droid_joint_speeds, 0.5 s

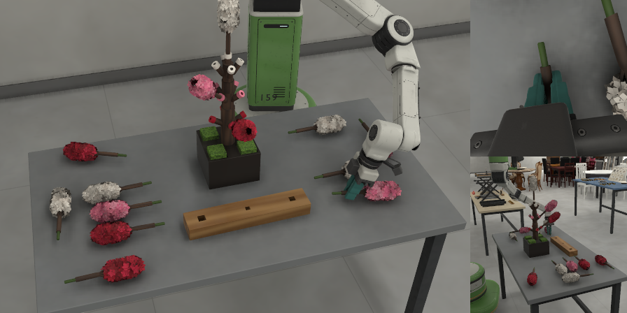R joints -78 61 113 73 -87 -60 90, 721 178 727, 2 -31 -95, -100 -6 0, 12. Torso joints 478. Base. Camera 2104 -192 2005, -77 2 -63, 1 100 1

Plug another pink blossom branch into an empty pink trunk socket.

[0.03, 0.22, -0.06, 0.24, -0.15, -0.27, -0.41, 0.93, 0.001, 0.000, 0.000, 0.000]
